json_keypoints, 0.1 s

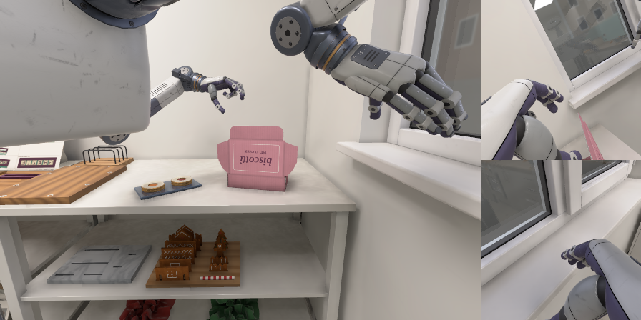R 392 -395 285, 58 -31 -75, -47 -88 0, 96, tips 15 -12 123, 21 106 124, 4 106 125, -13 107 122, -28 104 102. L 578 120 306, 1 -61 -79, -33 75 -58, 70, tips 16 -9 124, 23 -99 126, 6 -88 126, -10 -40 66, -22 -39 59. Base. Camera -64 -407 305, 77 59 -24, 60 -80 -1
{"right": {"points": [321.6, -357.5, 374.6, 418.9, -343.4, 284.5, 364.7, -445.9, 284.6], "thumb": [14.9, -12.0, 123.1], "index": [21.1, 105.6, 124.2], "middle": [3.9, 106.3, 125.3], "ring": [-12.6, 106.7, 121.6], "little": [-28.1, 104.4, 102.2]}, "left": {"points": [576.8, 193.4, 401.5, 562.8, 153.7, 280.5, 592.3, 86.7, 332.4], "thumb": [15.5, -8.5, 124.3], "index": [23.3, -98.7, 126.0], "middle": [6.5, -87.7, 125.6], "ring": [-9.9, -40.2, 65.6], "little": [-21.7, -38.9, 59.5]}, "base": [0.0, 0.0, 0.000]}

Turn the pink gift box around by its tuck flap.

{"right": {"points": [321.6, -357.7, 374.6, 418.8, -343.4, 284.6, 364.7, -446.0, 284.6]}, "left": {"points": [576.9, 169.2, 403.1, 577.8, 137.5, 280.4, 583.6, 69.5, 325.0], "thumb": [14.5, -10.0, 124.3], "index": [23.3, -88.7, 126.0], "middle": [6.5, -83.4, 125.6], "ring": [-9.9, -40.2, 66.6], "little": [-21.5, -38.9, 59.2]}, "base": [0.1, -0.1, 0.000]}
